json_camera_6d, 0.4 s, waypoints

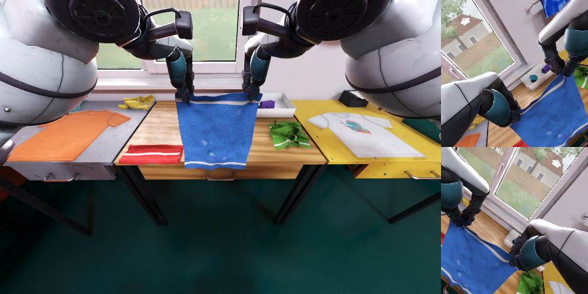R 82 -148 396, -5 55 83, -16 -83 54, 0, tips 21 51 154, 30 67 155, 6 63 155. L -92 -146 398, 4 55 83, -16 83 -54, 0, tips 21 -46 154, 30 -62 155, 6 -59 154. Base. Head 0 42. Camera 1219, 0 -74 -67
{"right": {"position": [0.082, -0.148, 0.396], "rotation": [-0.986, 0.102, -0.129, -0.156, -0.829, 0.537], "gripper": 0.000, "thumb": [0.021, 0.051, 0.154], "index": [0.030, 0.067, 0.155], "middle": [0.006, 0.063, 0.155]}, "left": {"position": [-0.092, -0.146, 0.398], "rotation": [0.986, 0.116, -0.121, -0.163, 0.828, -0.537], "gripper": 0.000, "thumb": [0.021, -0.046, 0.154], "index": [0.030, -0.062, 0.155], "middle": [0.006, -0.059, 0.154]}, "base": [0.000, 0.000, 0.000], "head": [0.001, 0.732]}

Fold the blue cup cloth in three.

{"right": {"position": [0.084, -0.128, 0.436], "rotation": [-0.986, 0.104, -0.127, -0.160, -0.782, 0.602], "gripper": 0.000, "thumb": [0.022, 0.063, 0.150], "index": [0.029, 0.058, 0.152], "middle": [0.006, 0.058, 0.153]}, "left": {"position": [-0.089, -0.122, 0.442], "rotation": [0.986, 0.118, -0.121, -0.167, 0.777, -0.607], "gripper": 0.001, "thumb": [0.023, -0.061, 0.150], "index": [0.029, -0.054, 0.151], "middle": [0.006, -0.057, 0.152]}, "base": [0.000, 0.000, 0.000], "head": [0.001, 0.732]}
